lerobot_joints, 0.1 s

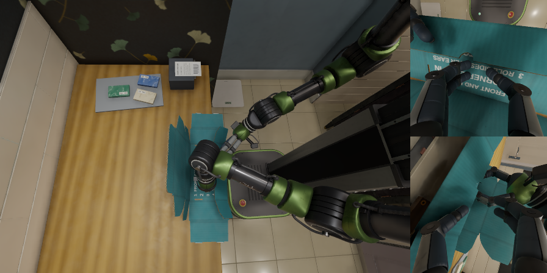R joints -23 -30 104 0 -41 -27, 382 -49 923, 72 62 -33, 6 41 91, 45, tips 0 -27 144, 12 35 147, -12 35 147. L joints -29 10 77 -21 -104 -66, 436 26 885, -11 -23 -97, 0 97 -23, 26, tips 0 22 146, 12 -21 147, -12 -21 147. Torso joints 792. Base. Camera 505 143 1675, -8 -33 -94, -100 6 7
{"right_j1.pos": -22.9, "right_j2.pos": -30.0, "right_j3.pos": 103.9, "right_j4.pos": -0.5, "right_j5.pos": -40.7, "right_j6.pos": -26.8, "right_grip.pos": 36, "right_thumb_x.pos": 0.0, "right_thumb_y.pos": -26.6, "right_thumb_z.pos": 143.8, "right_index_x.pos": 11.5, "right_index_y.pos": 35.4, "right_index_z.pos": 146.7, "right_middle_x.pos": -11.5, "right_middle_y.pos": 35.4, "right_middle_z.pos": 146.7, "left_j1.pos": -28.9, "left_j2.pos": 9.5, "left_j3.pos": 77.5, "left_j4.pos": -21.3, "left_j5.pos": -104.5, "left_j6.pos": -66.0, "left_grip.pos": 21, "left_thumb_x.pos": 0.0, "left_thumb_y.pos": 22.0, "left_thumb_z.pos": 145.6, "left_index_x.pos": 11.5, "left_index_y.pos": -21.0, "left_index_z.pos": 146.8, "left_middle_x.pos": -11.5, "left_middle_y.pos": -21.0, "left_middle_z.pos": 146.8, "t1.pos": 792.2, "forward.pos": 0.0, "left.pos": 0.0, "turn_left.pos": 0.0}

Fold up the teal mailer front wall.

{"right_j1.pos": -22.6, "right_j2.pos": -29.6, "right_j3.pos": 102.7, "right_j4.pos": 0.3, "right_j5.pos": -41.1, "right_j6.pos": -27.6, "right_grip.pos": 70, "right_thumb_x.pos": 0.0, "right_thumb_y.pos": -69.2, "right_thumb_z.pos": 142.5, "right_index_x.pos": 11.5, "right_index_y.pos": 35.7, "right_index_z.pos": 146.7, "right_middle_x.pos": -11.5, "right_middle_y.pos": 35.7, "right_middle_z.pos": 146.7, "left_j1.pos": -28.4, "left_j2.pos": 9.5, "left_j3.pos": 75.5, "left_j4.pos": -20.3, "left_j5.pos": -102.8, "left_j6.pos": -66.1, "left_grip.pos": 36, "left_thumb_x.pos": 0.0, "left_thumb_y.pos": 41.7, "left_thumb_z.pos": 149.4, "left_index_x.pos": 11.5, "left_index_y.pos": -20.8, "left_index_z.pos": 147.0, "left_middle_x.pos": -11.5, "left_middle_y.pos": -20.8, "left_middle_z.pos": 147.0, "t1.pos": 790.1, "forward.pos": 0.2, "left.pos": 0.0, "turn_left.pos": 0.0}
